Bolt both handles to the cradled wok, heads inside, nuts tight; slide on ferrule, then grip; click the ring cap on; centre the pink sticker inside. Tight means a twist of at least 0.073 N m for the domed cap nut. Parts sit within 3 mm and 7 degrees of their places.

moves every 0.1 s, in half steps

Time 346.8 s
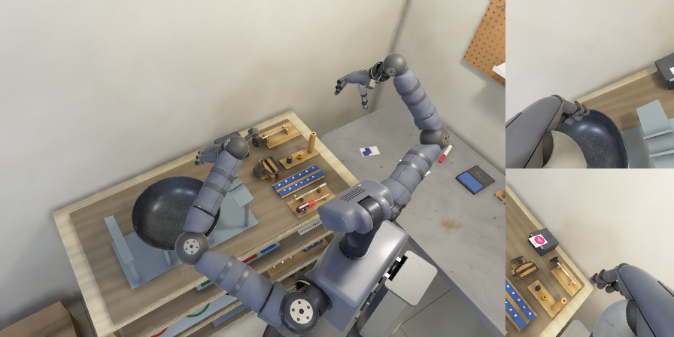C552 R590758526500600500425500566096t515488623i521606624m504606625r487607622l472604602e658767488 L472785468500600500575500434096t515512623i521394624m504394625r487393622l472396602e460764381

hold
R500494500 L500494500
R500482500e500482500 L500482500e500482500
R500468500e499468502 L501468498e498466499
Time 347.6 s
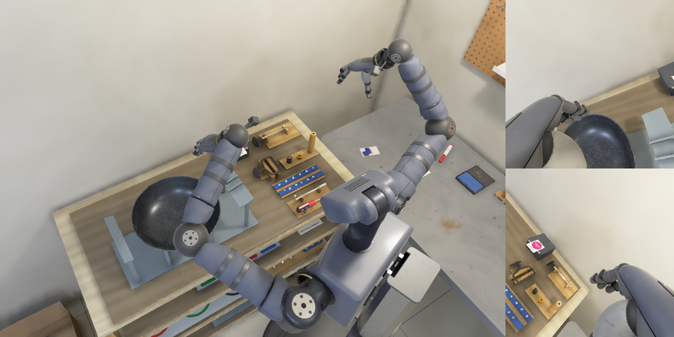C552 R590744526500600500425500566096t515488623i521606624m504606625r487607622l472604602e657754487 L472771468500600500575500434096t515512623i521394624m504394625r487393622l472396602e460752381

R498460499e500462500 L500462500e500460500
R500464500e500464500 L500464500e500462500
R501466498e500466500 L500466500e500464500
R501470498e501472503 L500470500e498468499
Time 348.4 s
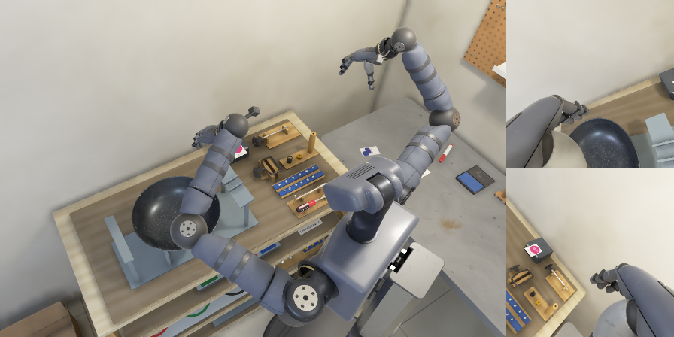C552 R590735526500600500425500566096t515488623i521606624m504606625r487607622l472604602e658745488 L472762468500600500575500434096t515512623i521394624m504394625r487393622l472396602e460741381

hold
hold
Lm500503500
Li498500500m500520498r500513502l500503502
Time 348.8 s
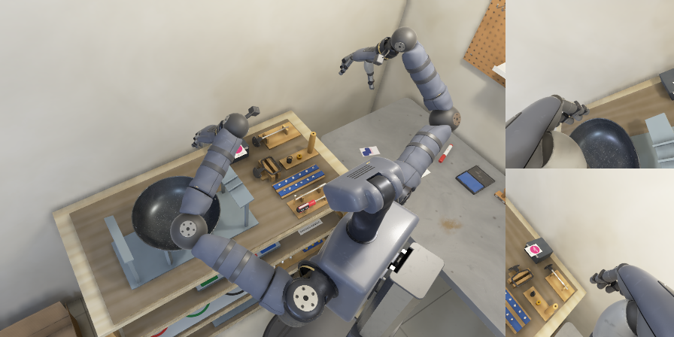C552 R590735526500600500425500566096t515488623i521606624m504606625r487607622l472604602e658745488 L472762468500600500575500434096t515512623i521394624m504396625r487394622l472396602e460741381

Li496500500m500547483r500540494l502524507
Li495500500m502555459r502561468l506556494
Lm502538454r503550450l507560465
Li498500500m502515468r502524457l504537454
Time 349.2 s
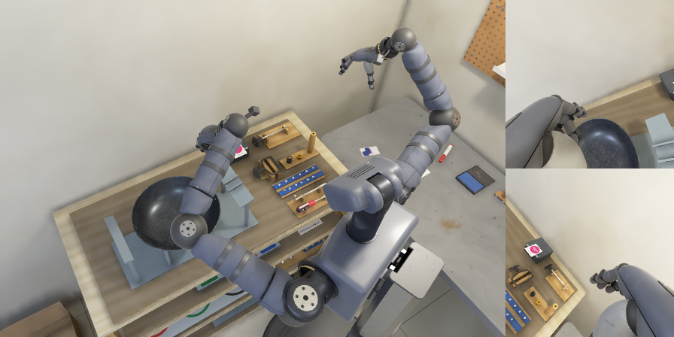C552 R590735526500600500425500566096t515488623i521606624m504606625r487607622l472604602e658744488 L472762468500600500575500434072t515512623i516396624m506455582r490459582l478460584e460741381

Lr501505479l501509465
Lm500501496
Lr500500495l501499495
Rm500497500 Lr500499495
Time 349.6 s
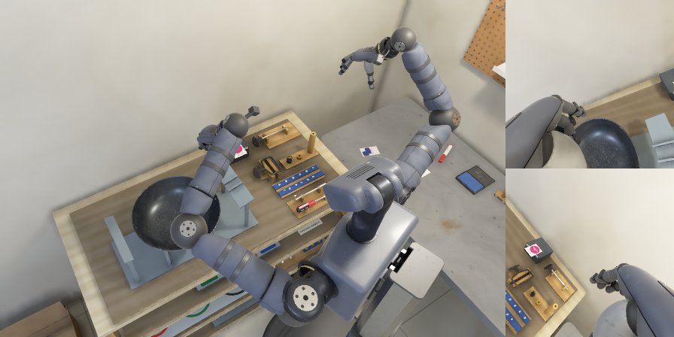C552 R590735526500600500425500566096t515488623i521606624m504606625r487607622l472604602e658744488 L472762468500600500575500434072t515512623i515394624m506457574r490460569l479461560e460741381

Ri498500500m500480498r500487501l500497502
Ri496500500m501453483r500460494l502476507
Ri495500500m502445459r502439468l506444494
Rm502461454r503450451l507440465
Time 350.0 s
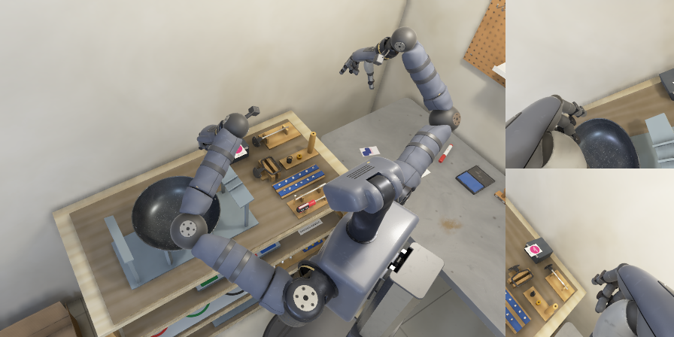C552 R590735526500600500425500566075t515488623i517605624m505550596r488551603l476560605e658744488 L472762468500600500575500434072t515512623i515394624m506457574r490460566l479461560e460741381

Ri498500500m501485468r502476457l504463454
Rr501495479l501492467
Rm500500496l500501486
Rr500500495l501501494
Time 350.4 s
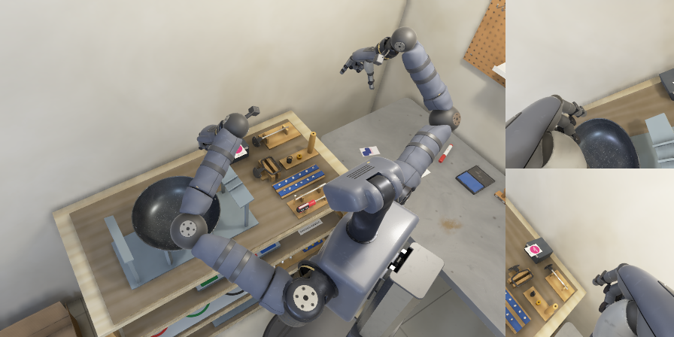C552 R590735526500600500425500566072t515488623i515605624m506544575r490539571l478539562e658744488 L472762468500600500575500434072t515512623i515394624m506457574r490460566l479461560e460741381

Rr500501495 B500500504
Rr500500498 B500500514
Rr500500499 B500500528
R495500498r500500499 L495500496 B500500541
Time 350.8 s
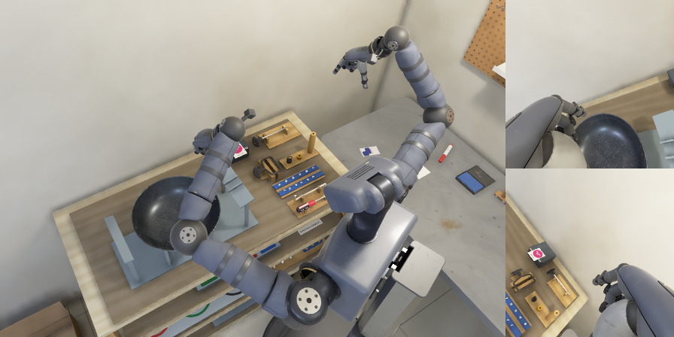C552 R582735527500600500421500562072t515488623i515605624m506544574r490540567l479539559e653745491 L467762462500600500579500438072t515512623i515394624m506457574r490460566l479461560e460741376

B500500552
R495498498 B500500561
L499500497 B500500568
B500500573
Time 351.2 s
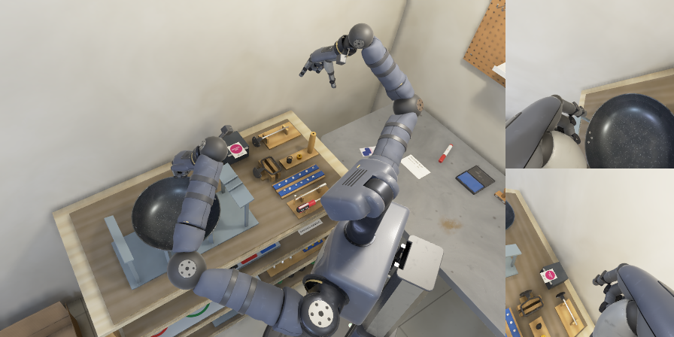C552 R552735524500600500411500546072t515488623i515605624m506544574r490540566l479539559e631744502 L452762438500600500589500454072t515512623i515394624m506457574r490460566l479461560e461741355

B500500575
R499500497 L499500497 B500500575
B500500573
B500500568
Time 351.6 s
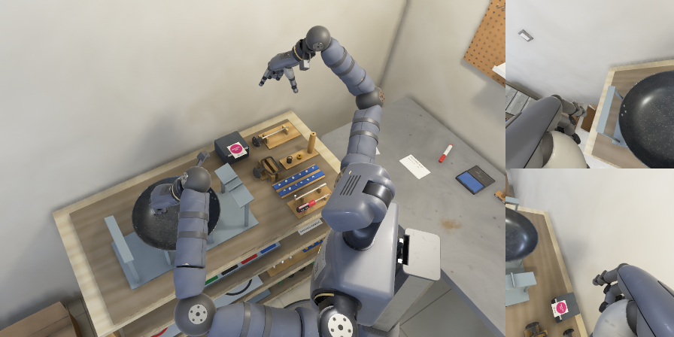C552 R519735513500600500403500525072t515488623i515606624m506544574r490540566l479539559e601744510 L441762408500600500597500475072t515512623i515394624m506457574r490460566l479461560e469741328

B500500561
B500500552
L503498503 B500500541
R503500503 B500500529
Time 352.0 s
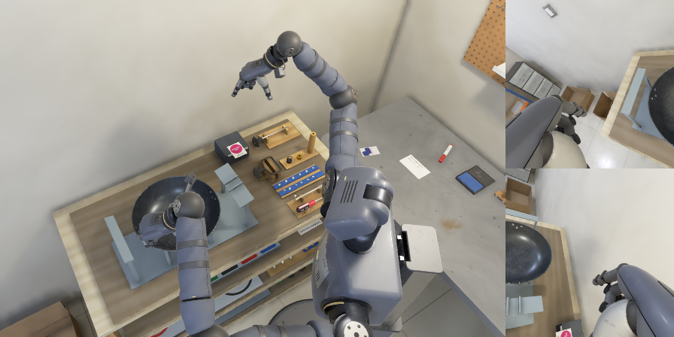C552 R499735503500600500401500510072t515488623i515606624m506544574r490540566l479539559e578744512 L437762387500600500599500490072t515512623i515394624m506457574r490460566l479461560e477741311

B500500516
R505500504 L502500505 B503500505
B515500499
B531500499
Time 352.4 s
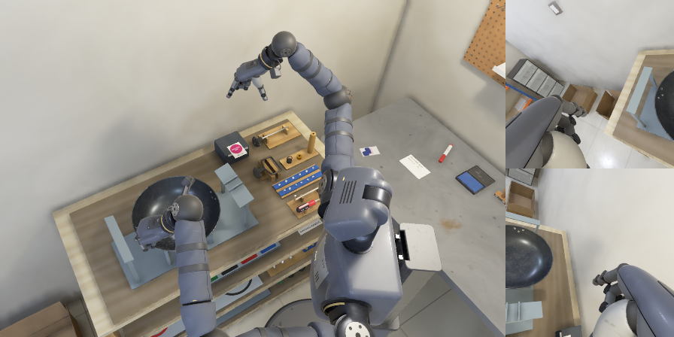C552 R495734502499600500400499508072t515488623i515606624m506544574r490540566l479539559e572745512 L435761386499600500600501492072t515512623i515394624m506457574r490460566l479461560e477741308

B544500499
B549500500
B547500500
B537500500
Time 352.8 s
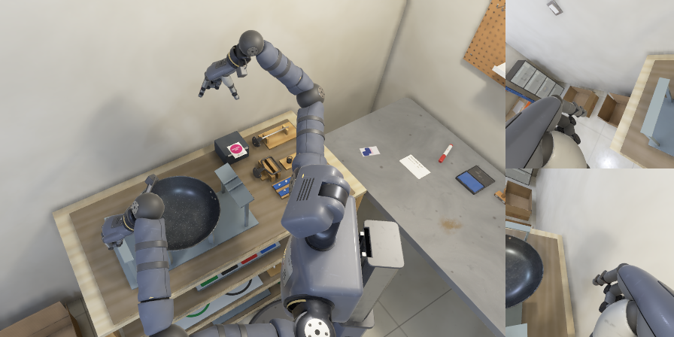C552 R471736504501600500400501508072t515488623i515606624m506544574r490540566l479539559e552745513 L411763387501600500600499492072t515512623i515394624m506457574r490460566l479461560e457741310

L514492498 B521500500
B506500498
B499500492
B499500483
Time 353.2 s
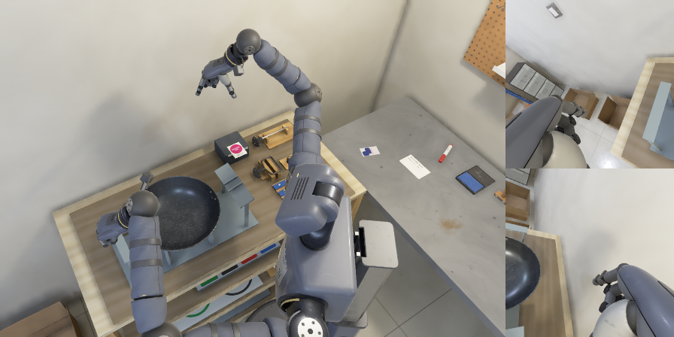C552 R473735505500600500400500510072t515488623i515606624m506544574r490540566l479539559e548744514 L411762389500600500600500490072t515512623i515394624m506457574r490460566l479461560e451741311

B500500474
R492504503 L491504505 B500500466
B500500458
R505498502 L503498503 B500500450
